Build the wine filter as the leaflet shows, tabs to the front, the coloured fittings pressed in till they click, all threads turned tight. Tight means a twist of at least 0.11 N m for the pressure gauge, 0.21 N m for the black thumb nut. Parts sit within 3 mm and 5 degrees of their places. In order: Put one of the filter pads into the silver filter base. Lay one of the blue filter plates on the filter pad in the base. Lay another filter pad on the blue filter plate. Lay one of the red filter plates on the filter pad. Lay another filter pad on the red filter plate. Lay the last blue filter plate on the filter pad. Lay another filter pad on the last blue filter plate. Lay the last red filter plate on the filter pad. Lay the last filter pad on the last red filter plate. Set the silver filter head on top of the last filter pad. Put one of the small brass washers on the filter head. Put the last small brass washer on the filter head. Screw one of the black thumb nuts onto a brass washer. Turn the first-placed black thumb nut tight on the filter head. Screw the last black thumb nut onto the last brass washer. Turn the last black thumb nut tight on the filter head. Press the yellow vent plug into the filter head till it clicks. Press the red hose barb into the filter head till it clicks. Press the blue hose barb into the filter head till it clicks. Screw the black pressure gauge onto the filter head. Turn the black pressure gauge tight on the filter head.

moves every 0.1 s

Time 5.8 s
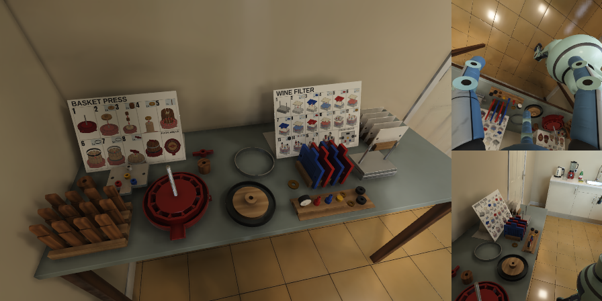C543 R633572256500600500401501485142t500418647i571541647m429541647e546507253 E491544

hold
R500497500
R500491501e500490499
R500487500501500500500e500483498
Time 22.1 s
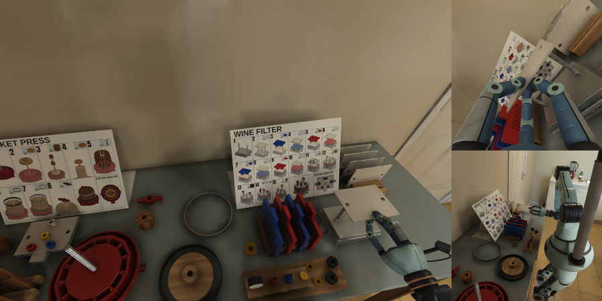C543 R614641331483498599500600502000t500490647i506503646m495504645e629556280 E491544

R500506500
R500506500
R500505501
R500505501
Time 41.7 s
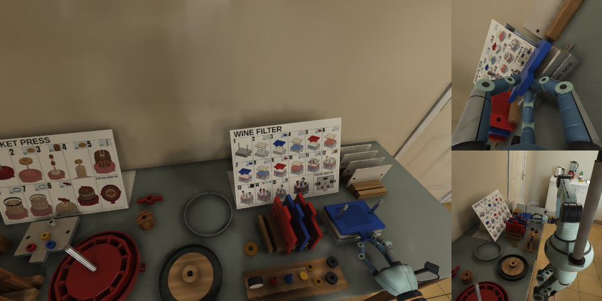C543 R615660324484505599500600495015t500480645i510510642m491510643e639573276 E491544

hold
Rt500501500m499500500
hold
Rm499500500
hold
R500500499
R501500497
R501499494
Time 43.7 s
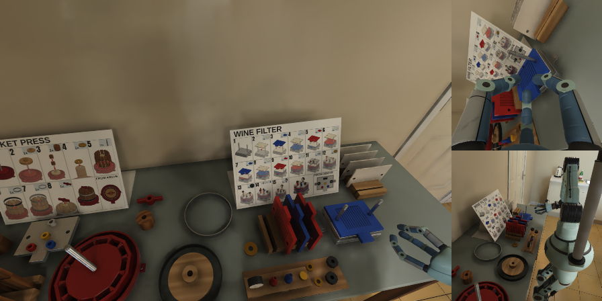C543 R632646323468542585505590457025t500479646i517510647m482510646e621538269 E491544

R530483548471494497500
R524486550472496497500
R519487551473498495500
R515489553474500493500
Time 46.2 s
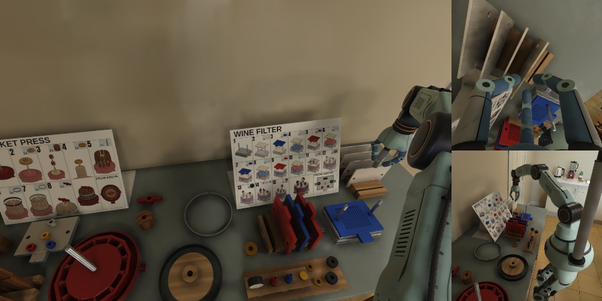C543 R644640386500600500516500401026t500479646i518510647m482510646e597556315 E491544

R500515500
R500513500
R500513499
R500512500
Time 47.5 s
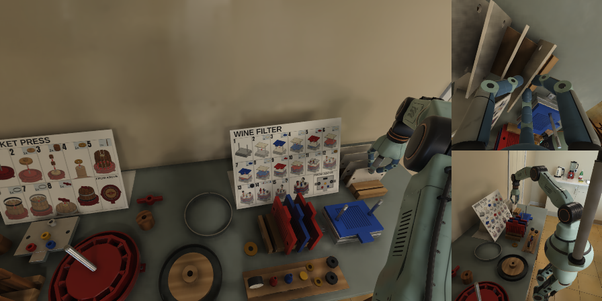C543 R644647386500600500516500401015t500485646i514508647m486508646e598558317 E491544

Rt500505500i495497500m504498500
Rt500505500i495497500m504497500
Rt500499500i499499500m504497500
Rt500499499m505497499
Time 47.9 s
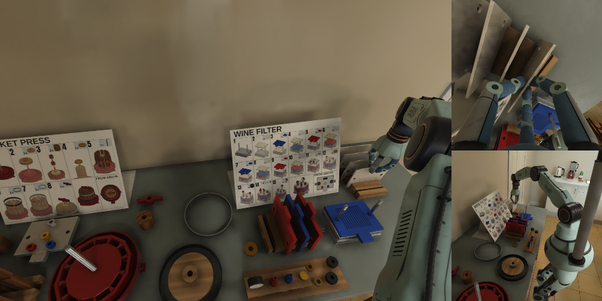C543 R644647386500600500516500401007t500489647i510506648m490506647e598558317 E491544

Rm505496499
Rm505497499
Rt500509496i489494494m508495495
Rt500517491i480489486m517490487
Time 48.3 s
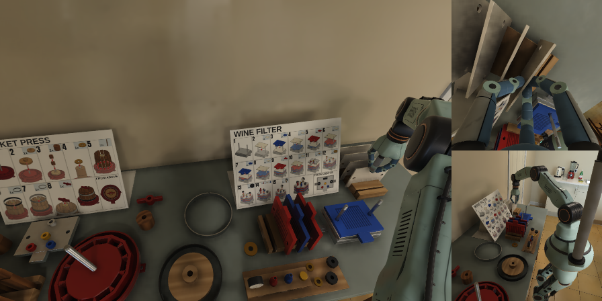C543 R644647386500600500516500401004t500488646i509505646m494504647e598558317 E491544

Rt500522487i475485480m523486480
hold
Ri477486482m521486482
hold
Rm522486481
Rt500519489
R500499500
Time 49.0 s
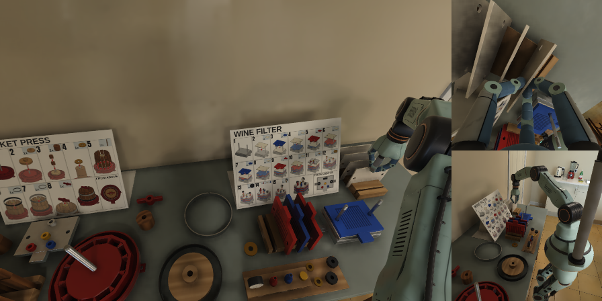C543 R644647386500600500516500401000t500490646i506504645m495504645e598558317 E491544

R500497500
R500493500
R500488500
R500483500
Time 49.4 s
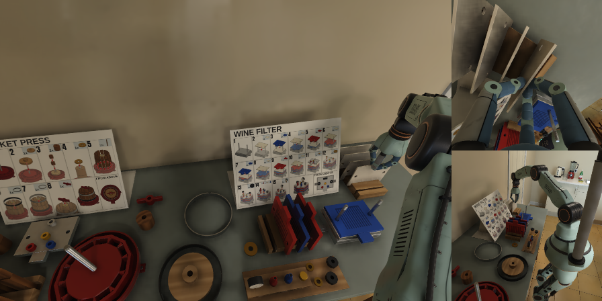C543 R644643386500600500516500401000t500490646i506504645m495504645e597557316 E491544

R500478500
R500472500
R500464500
R500459500
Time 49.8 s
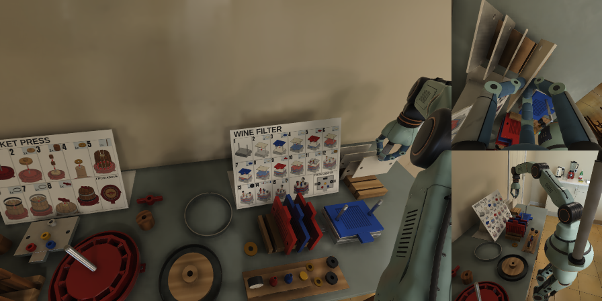C543 R644630386500600500516500401000t500490646i506504645m495504645e596553314 E491544

R500458499
R500460499
R499470498501500500500
R499483496503499501500
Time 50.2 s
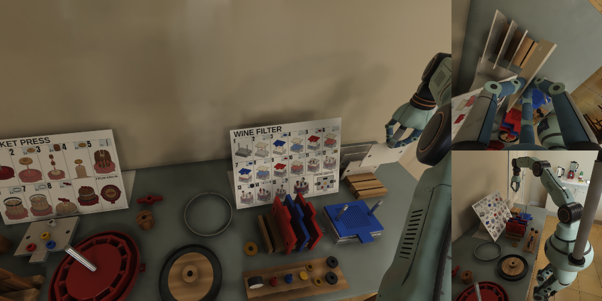C543 R644615385500600501516501401000t500490646i506504645m495504645e595550312 E491544

R498493492506497502500
R497499489509495503500
R494501484512493503500
R492503479515492504500
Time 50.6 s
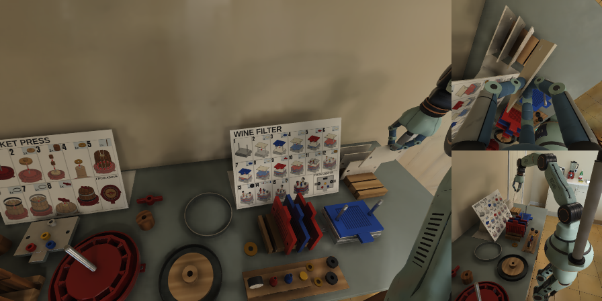C543 R642614380495599516524517404000t500490646i506504645m495504645e593538304 E491544

R489504475518492505500
R489504472520493506500
R487505467522494507500
R485507465522496508500
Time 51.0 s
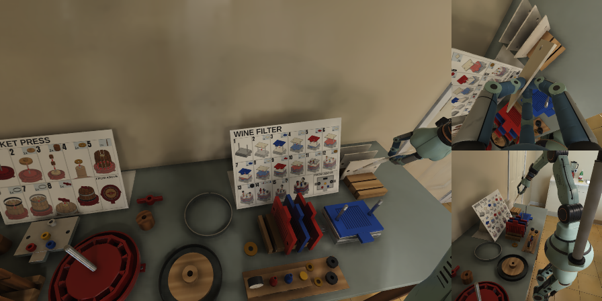C543 R636616368484588545530547417000t500490646i506504645m495504645e589524288 E491544

R482509464522497509500
R480510465522498509500
R480511466524500509500
R478513466527502510500
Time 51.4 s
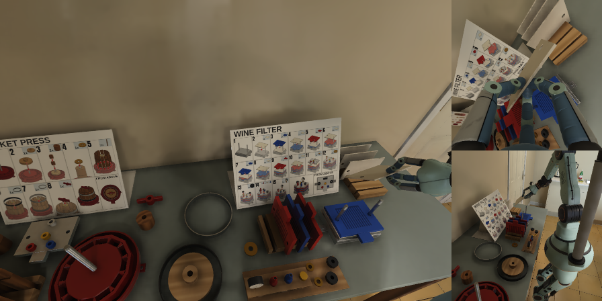C543 R628620353474564572522577439000t500490646i506504645m495504645e589519278 E491544

R478516466528503509500
R479519467528505509500
R480522467528507508500
R481524468527508507500
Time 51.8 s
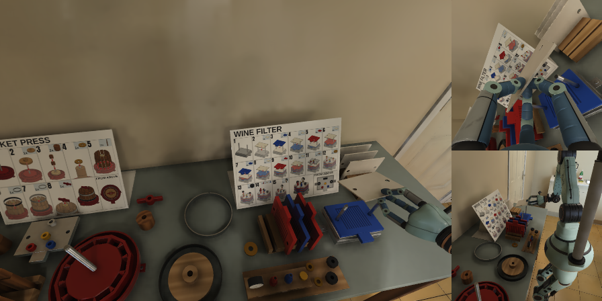C543 R618628338476526593507596475000t500490646i506504645m495504645e603526276 E491544

R484522473523507506500
R488519480518506504500
R491515487512505502500
R493511492508503502500
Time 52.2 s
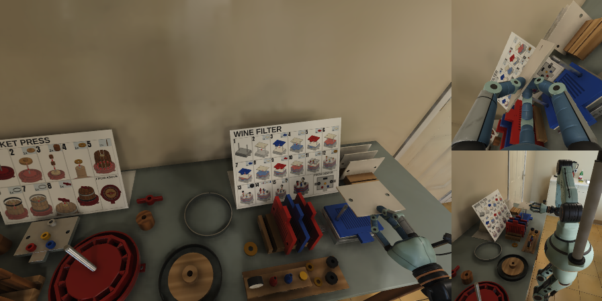C543 R614635331484502599501600498000t500490646i506504645m495504645e623545278 E491544

R497505496504501501500
hold
hold
hold
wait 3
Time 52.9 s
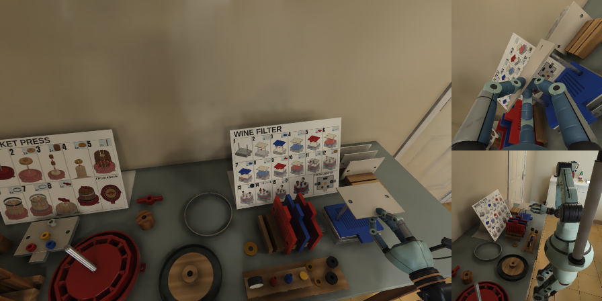C543 R613635330485500599500600500000t500490646i506504645m495504645e626549278 E491544

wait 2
R500502500
R500503500501500500500
R500504501501499500500
R500505501501499500500
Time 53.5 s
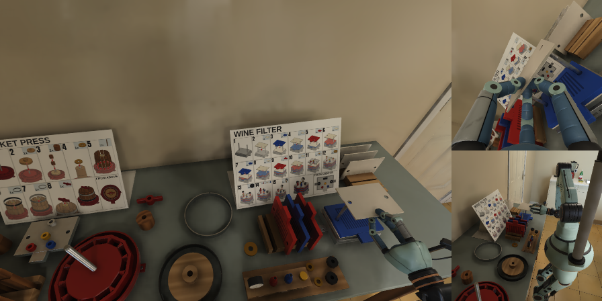C543 R613636330484499599500600501000t500490646i506504645m495504645e627550279 E491544

R499506501
R500506500501499500500
R500505500
R500505501
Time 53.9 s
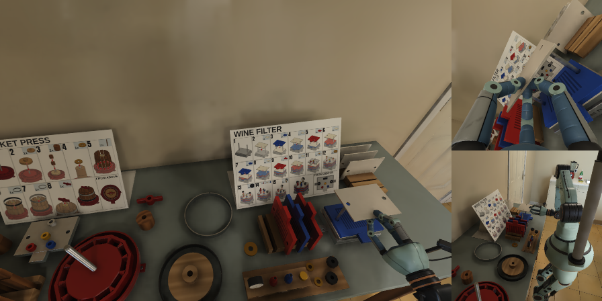C543 R613639330483498598500600502000t500490646i506504645m495504645e628554280 E491544

R500506501
R500506500
R500505500501500500500
R500505500
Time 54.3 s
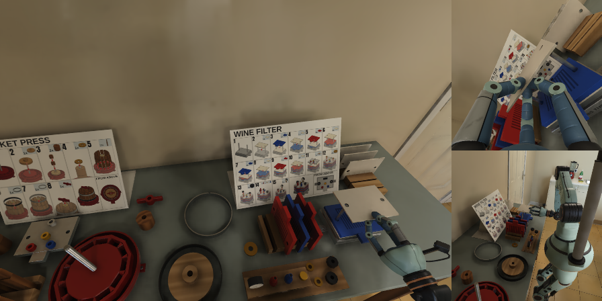C543 R613641331483497598500600503000t500490646i506504645m495504645e630557280 E491544

R500506500
R500506500
R500505500
R500505500
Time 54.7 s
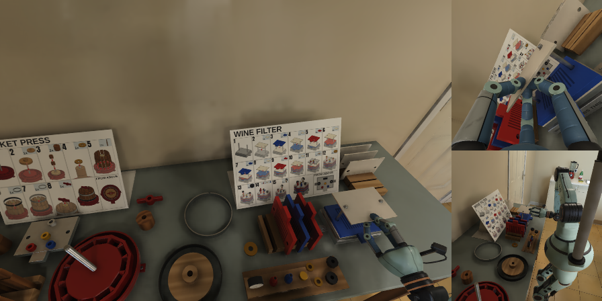C543 R613644330483497598500600503000t500490646i506504645m495504645e631559281 E491544

R500506500
R500506500
R500505500
R500505500
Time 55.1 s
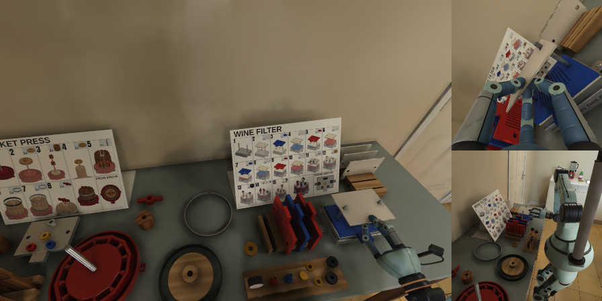C543 R613646330483497598500600503000t500490646i506504645m495504645e632562281 E491544

Rt500519488
R500502500
hold
hold
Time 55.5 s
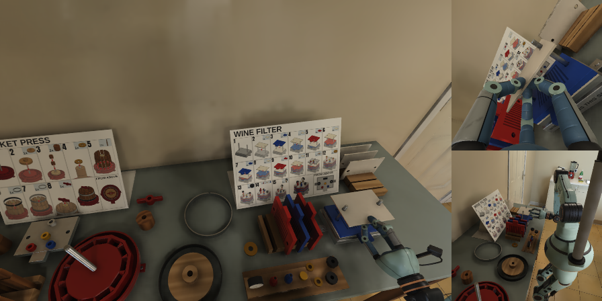C543 R613647330483497598500600503000t500490645i506504645m495504645e633563282 E491544

R501502500498500500500
R501505500496500500500
R500511500493500499500
R500515500490500499500
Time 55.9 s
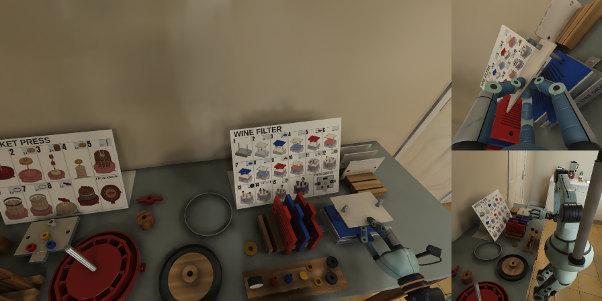C543 R613650330483503598501600497000t500490645i506504645m495504645e632562281 E491544

R500515501489500499500
R500513501491500498500
R500508500494500499500
R500504500497500500500
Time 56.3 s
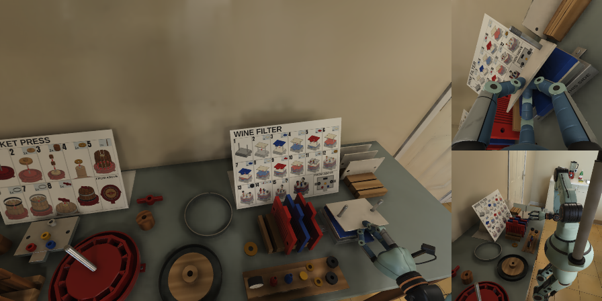C543 R613656331483516597502599484000t500490645i506504645m495504645e631560282 E491544

hold
hold
hold
Rt500510495i488493492m512492492
Rt500501500i499500500m501500500
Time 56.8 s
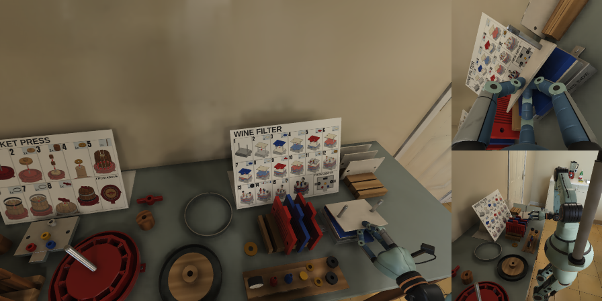C543 R613656331483517597502599483000t500490645i506504645m495504645e631559282 E491544

Rt500498500i502501500m498501500
R500500500t500496500i503502500m497502500
Rt500494500i505502500m493503500
Rt500494500i506502501m493503501
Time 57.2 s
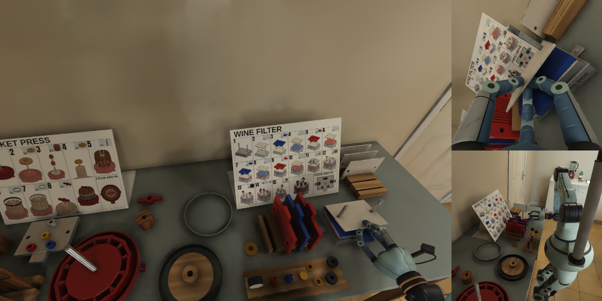C543 R613656331483517597502599483008t500485646i509507645m492506646e631559282 E491544

Rt500498500i505502501m494502501
Ri504501501m496501500
hold
hold
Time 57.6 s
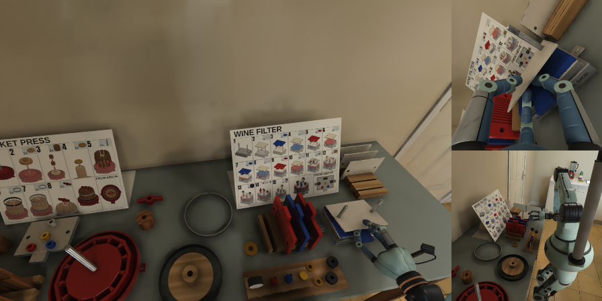C543 R613656331483517597502599483018t500483646i515508646m486508646e631559282 E491544

R500500497
R501499493
R502498488
R503498484t500493500i506504500m494503500
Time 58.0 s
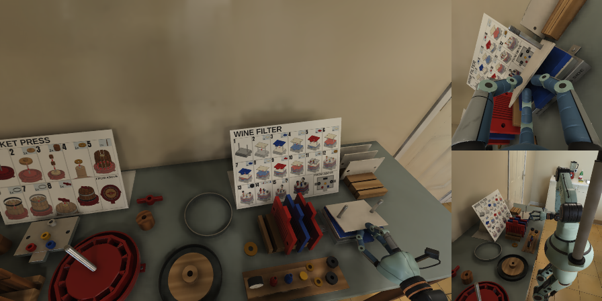C543 R614656327483517597502599483018t500483646i515508647m485509646e632559279 E491544

R503494481
R503490480
R501488484499498498500
R497488490497495496500
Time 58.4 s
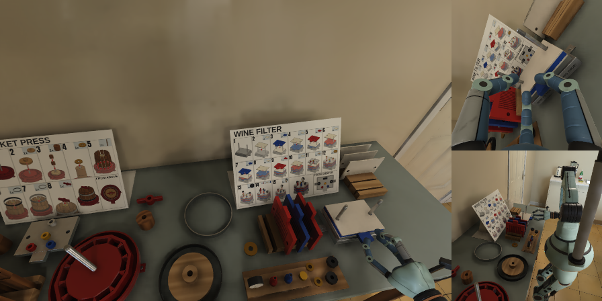C543 R614651319481518597505598482031t500476646i521512647m480511646e633555270 E491544

R492487496494491494500
R488487501492487492500
R483484504489483488500
R480482505487480486500
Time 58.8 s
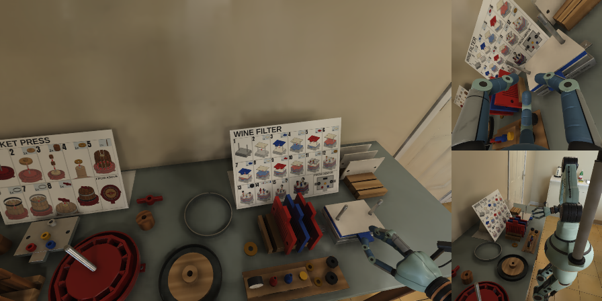C543 R608645319466535587524593472032t500476646i521512647m479512646e622540270 E491544

R478481505486479485500
R477481505486478484500
R476481506486478483500
R476482507486479483500
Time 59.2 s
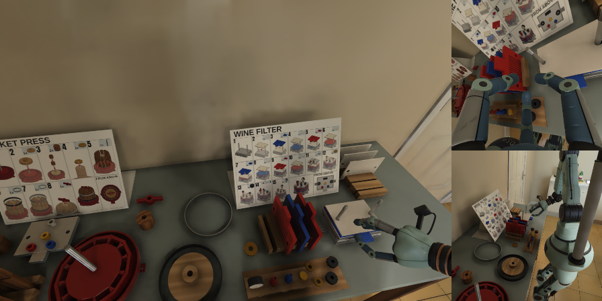C543 R598638321453562563555576467032t500476646i521512647m479512646e597521273 E491544

R476483508487479483500
R476483510487479483500
R476484512487479482500
R476486513488480482500
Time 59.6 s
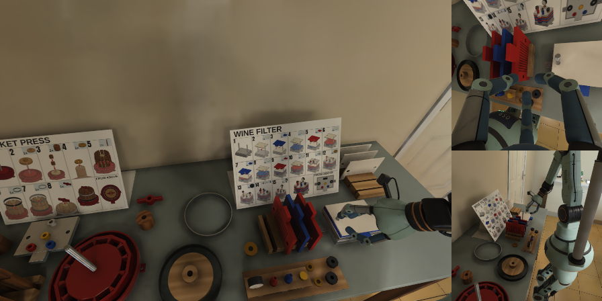C543 R587631325458584534582551476032t500476646i521512647m479512646e573511270 E491544

R476488515489480481500
R476489517489480481500
R476491519490480481500
R476493521491481481500
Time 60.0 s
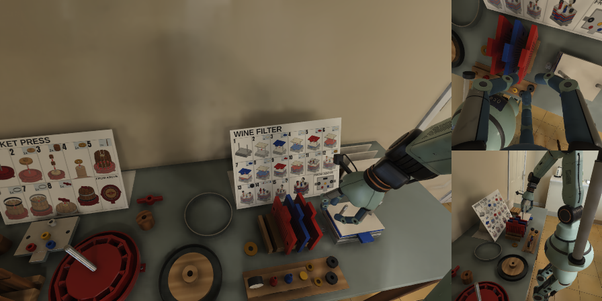C543 R577627333478597510597522498032t500476646i521512647m479512646e561509268 E491544

R479495519493483482500
R482496516495486484500
R487497511496490489500
R491498507498493493500
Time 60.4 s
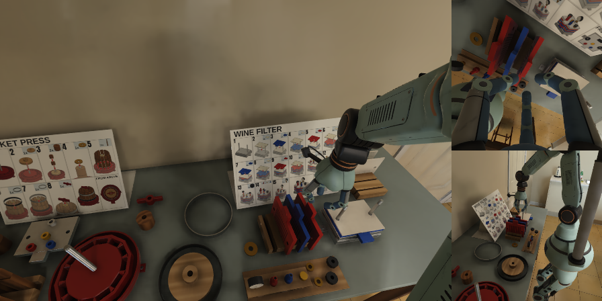C543 R570625339498600500599502516032t500476646i521512647m479512646e557509271 E491544

R496499503499496496500
R499500501
hold
hold
hold
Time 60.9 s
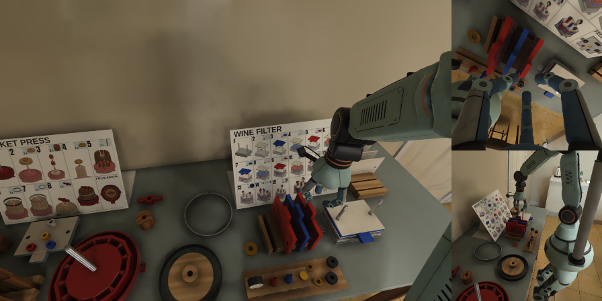C543 R570625339500600500598500518032t500476646i521512647m479512646e556510271 E491544

R500504499
R500508500
R501515500500501500500
R501520501
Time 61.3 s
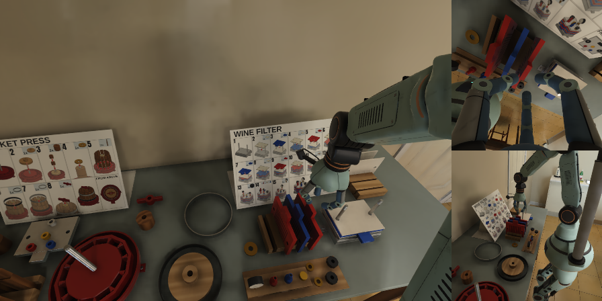C543 R570629339500600500599500517032t500476646i521512647m479512646e557510274 E491544

R501518501
R500515500500500501500
R500513499
R500513499
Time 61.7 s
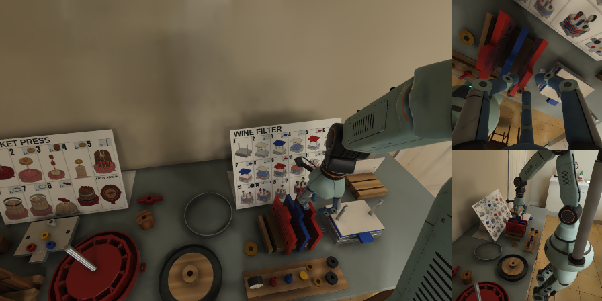C543 R570636339500600500599501517032t500476646i521512647m479512646e558512279 E491544

R500511500
R500509501
R500506500
hold
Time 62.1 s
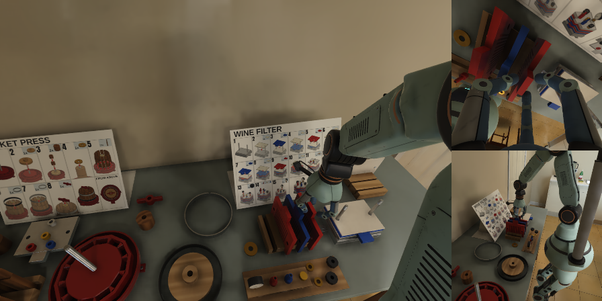C543 R570640339500600500599500517032t500476646i521512647m479512646e558513281 E491544

hold
Rt500505500i495497500m504498500
Rt500504500i497498499m503499499
Rt500511495i484491492m515492493
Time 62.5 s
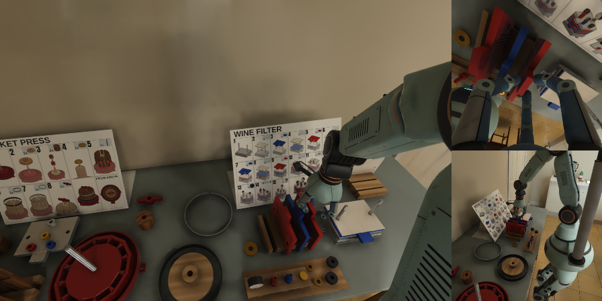C543 R570640339500600500599500517024t500480646i517510646m482510646e558513281 E491544

Rt500504500i496498500m503498500
Rm500500502
Rt500496502i507503503m498500503
Rm501499502
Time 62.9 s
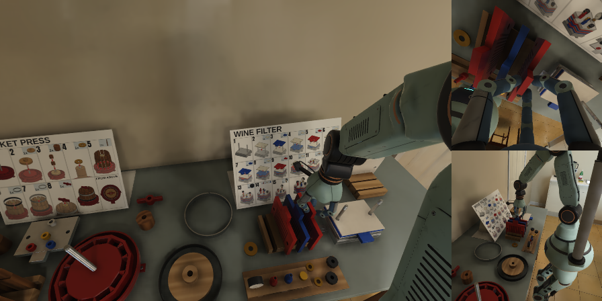C543 R570640339500600500599500517020t500481646i515510646m485509646e558513281 E491544

Rm503498500
Rt500511496i487492494m511494494
Rt500523489i473484483m523486483
Rt500499501i498499501m500500501
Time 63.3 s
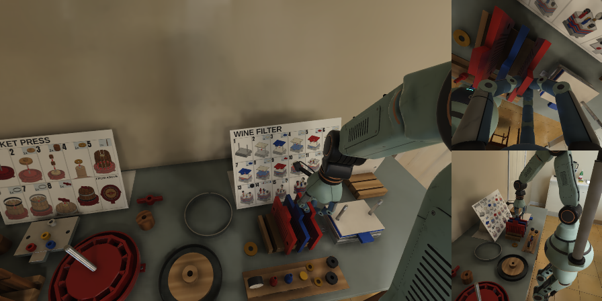C543 R570640339500600500599500517007t500484645i507506642m494506643e558513281 E491544

Rt500501499i504500502m497499501
Rt500514493i492492494m510490493
Rt500526485i477484480m524483479
Rt500529482i471482474m528481473
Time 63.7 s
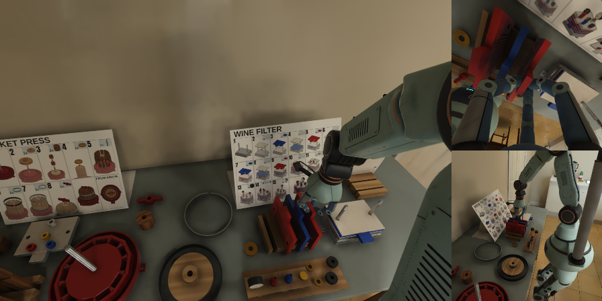C543 R570640339500600500599501517006t500484645i506506643m495506643e558513281 E491544

Rt500529482i474482476
Ri474482476
Rm527481474
hold
R500499500
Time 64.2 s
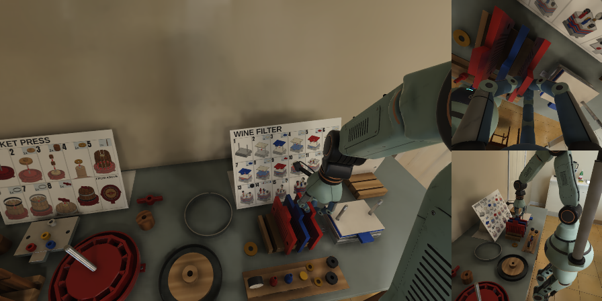C543 R570640339500600500599500517005t500485645i506506642m496506643e558513281 E491544

R500497500
R500493500
R500487500
R500482500
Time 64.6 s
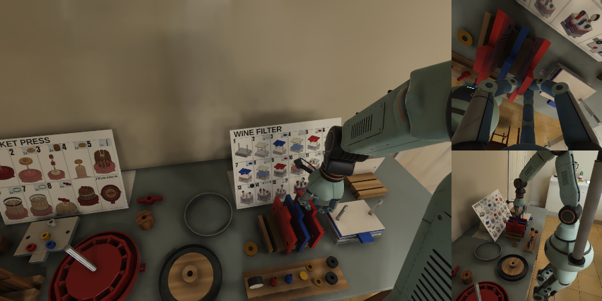C543 R570636339500600500599500517005t500485645i506506642m496506643e558513279 E491544

R500477500
R500472500
R500465500
R500457500
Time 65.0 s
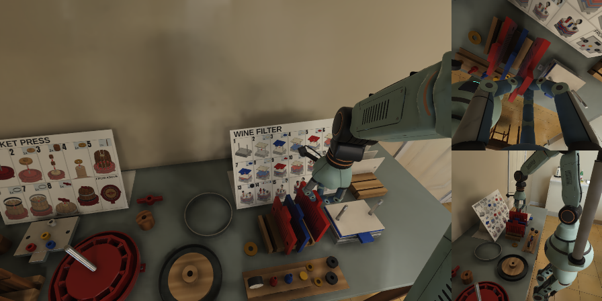C543 R570623339500600500599500517005t500485645i506506642m496507643e556510271 E491544

R500452499
R501451500
R502459500500501501500
R504469499500503503500
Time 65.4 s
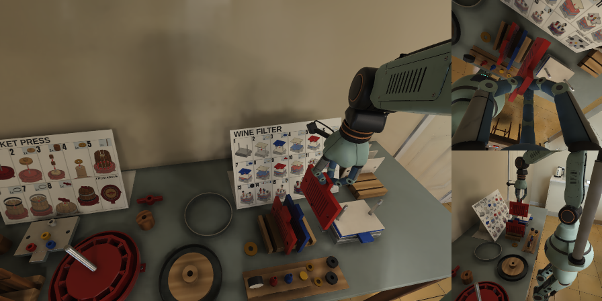C543 R570603339498600501599501516005t500485645i506506642m496507643e554507261 E491544

R510484497499506506500
R517496496499510510500
R523503494499514514500
R527507491500517518500
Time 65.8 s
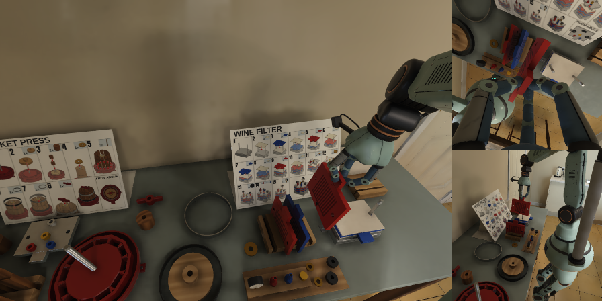C543 R578602337481598501598519499005t500485645i506506643m496507643e556507261 E491544

R528509490501518521500
R528510489503519523500
R528511489505520523500
R527512489506519521500
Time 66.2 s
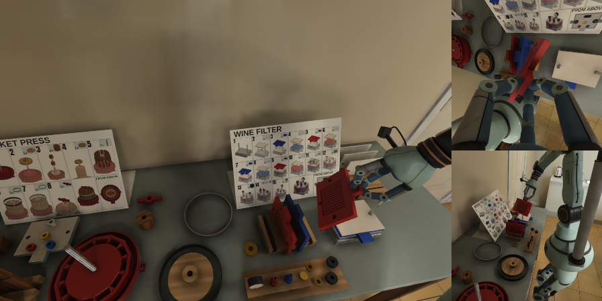C543 R590606332452586517582551474005t500485645i506506643m496507643e565509267 E491544

R525513489508519520500
R523514490509519520500
R522516490511520520500
R522517490513520519500
